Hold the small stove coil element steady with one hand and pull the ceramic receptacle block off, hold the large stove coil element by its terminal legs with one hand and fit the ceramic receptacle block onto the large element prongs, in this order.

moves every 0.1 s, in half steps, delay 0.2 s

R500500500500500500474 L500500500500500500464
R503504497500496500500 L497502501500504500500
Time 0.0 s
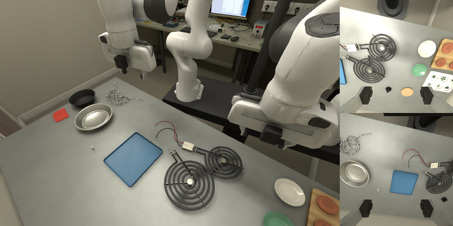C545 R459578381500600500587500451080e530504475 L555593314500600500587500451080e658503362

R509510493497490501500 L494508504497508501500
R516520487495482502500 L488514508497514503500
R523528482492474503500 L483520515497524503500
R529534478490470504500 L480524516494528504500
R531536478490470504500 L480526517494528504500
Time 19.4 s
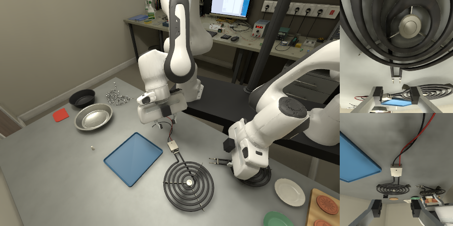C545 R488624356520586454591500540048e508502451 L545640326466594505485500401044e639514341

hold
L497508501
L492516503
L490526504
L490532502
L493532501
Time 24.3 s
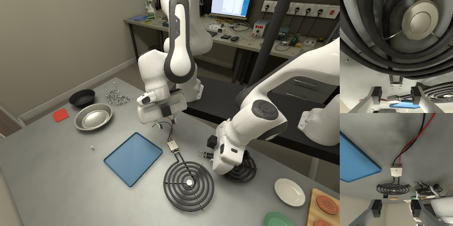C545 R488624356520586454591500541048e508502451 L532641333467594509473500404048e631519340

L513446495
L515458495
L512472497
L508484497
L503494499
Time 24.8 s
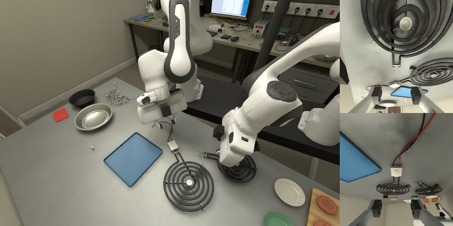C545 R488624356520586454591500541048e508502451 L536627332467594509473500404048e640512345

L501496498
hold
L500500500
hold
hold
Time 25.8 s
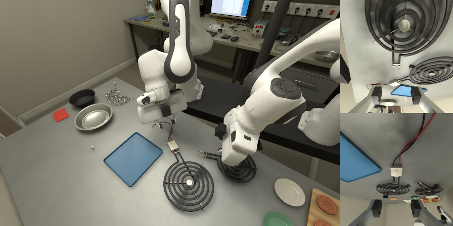C545 R488624356520586454591500540048e508502451 L536626332467594510472500404048e642511346

hold
hold
hold
hold
hold
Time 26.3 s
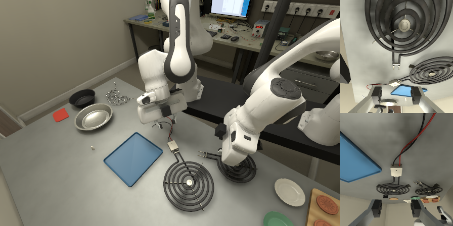C545 R488624356520586454591500540048e508502451 L536626332467594510472500404048e642511346

done
